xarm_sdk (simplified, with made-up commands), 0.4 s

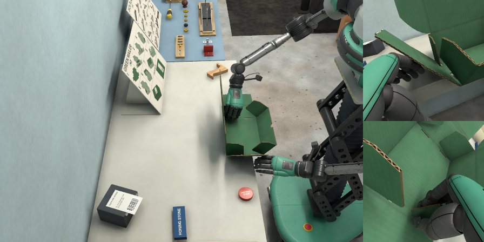R 461 -112 818, 15 2 -99, 1 100 2, 0, tips 16 38 124, 21 50 125, 4 51 124, -12 50 122, -27 49 109. L 354 184 819, 40 -49 -78, -88 4 -48, 85, tips 15 3 124, 21 -97 125, 4 -97 125, -12 -98 122, -28 -97 106. Base. Camera 661 1236 2085, 2 -72 -69, -100 0 -4
right.set_servo_cartesian([461.0, -111.9, 818.2, 179.0, 8.5, 179.3])
right.set_gripper_position(0)
right.move_thumb(15.7, 37.8, 124.1)
right.move_index(21.3, 50.4, 125.1)
right.move_middle(4.0, 51.1, 123.8)
right.move_ring(-12.2, 49.6, 121.8)
right.move_little(-27.4, 49.1, 109.5)
left.set_servo_cartesian([354.4, 184.5, 819.2, -148.4, -24.3, -106.9])
left.set_gripper_position(750)
left.move_thumb(14.5, 3.0, 124.4)
left.move_index(20.7, -96.7, 125.2)
left.move_middle(4.2, -96.6, 125.2)
left.move_ring(-12.2, -97.6, 121.7)
left.move_little(-27.8, -96.6, 106.3)
base.move(0.0, 0.0, 0.0)

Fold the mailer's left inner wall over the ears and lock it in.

right.set_servo_cartesian([456.2, -119.5, 800.0, 180.1, 8.0, 179.7])
right.move_thumb(16.5, 56.6, 117.0)
right.move_index(20.1, 39.8, 120.5)
right.move_middle(4.1, 49.4, 123.0)
right.move_ring(-12.1, 47.3, 120.2)
right.move_little(-26.2, 48.3, 109.1)
left.set_servo_cartesian([360.5, 164.1, 837.9, -156.5, -30.8, -95.7])
left.set_gripper_position(753)
left.move_thumb(14.8, 3.6, 123.8)
left.move_index(20.7, -96.8, 125.2)
left.move_middle(4.1, -96.8, 125.2)
left.move_ring(-12.3, -97.5, 121.7)
left.move_little(-28.1, -98.2, 106.1)
